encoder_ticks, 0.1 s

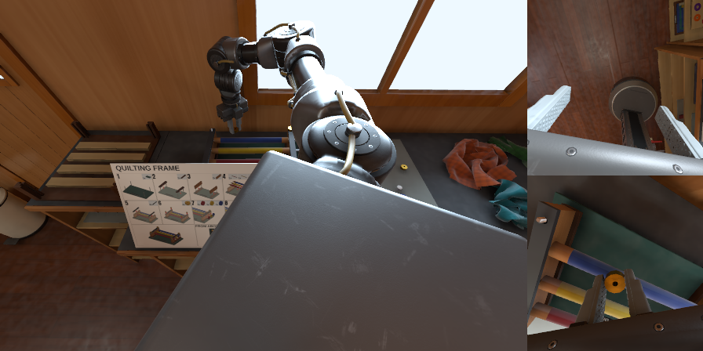R joints 89 66 -105 70 -75 5 -60, 477 -617 145, 0 0 -100, -42 -91 0, 24. L joints 135 33 -130 93 -76 36 142, 538 332 419, 0 0 -100, 0 -100 0, 110. Torso joints 863. Base. Head -64 53. Camera 81 -68 701, 26 -54 -80, -90 -44 0
3064,2800,852,2850,1195,2106,1363,24,3583,2423,567,3112,1185,2452,3660,110,863,0,0,2048,1318,2647

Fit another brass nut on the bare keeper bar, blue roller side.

3092,2683,780,2709,1215,2176,1239,0,3583,2423,568,3114,1186,2451,3663,110,864,0,0,2048,1318,2647
